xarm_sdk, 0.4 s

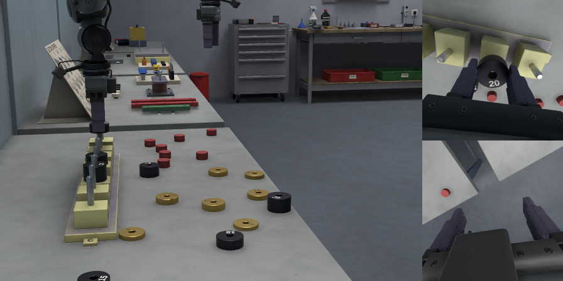R 348 -535 272, 0 0 -100, 0 -100 0, 94. L 492 131 121, 0 0 -100, 34 -94 0, 47. Base. Camera -71 1508 415, 20 -95 -22, -98 -20 -1
right.set_servo_cartesian([348.1, -535.3, 271.7, -180.0, 0.0, 0.0])
right.set_gripper_position(850)
left.set_servo_cartesian([492.5, 131.0, 120.6, -179.8, 0.0, 19.6])
left.set_gripper_position(426)
base.move(0.0, 0.0, 0.0)

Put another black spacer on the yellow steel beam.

right.set_servo_cartesian([348.2, -535.4, 271.6, -180.0, 0.0, 0.0])
left.set_servo_cartesian([493.4, 131.5, 83.0, -179.9, -0.1, 19.6])
left.set_gripper_position(336)
base.move(0.0, 0.1, 0.0)
